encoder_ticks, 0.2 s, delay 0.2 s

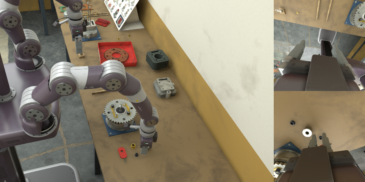R joints 11 42 32 78 0 29 9, 478 -273 52, -1 0 -100, -35 -94 0, 22. L joints 8 -19 22 126 0 50 -8, 285 220 311, 1 1 -100, -1 -100 -1, 94. Torso joints 798. Base. Camera 88 -1007 1199, 29 66 -69, 94 -32 9
2177,2532,2409,2932,2047,2373,2151,22,2136,1835,2295,3483,2043,2622,1958,94,798,0,0,2048

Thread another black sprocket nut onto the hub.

2172,2523,2447,2968,2046,2307,2156,22,2136,1835,2295,3483,2043,2622,1958,94,798,0,0,2048
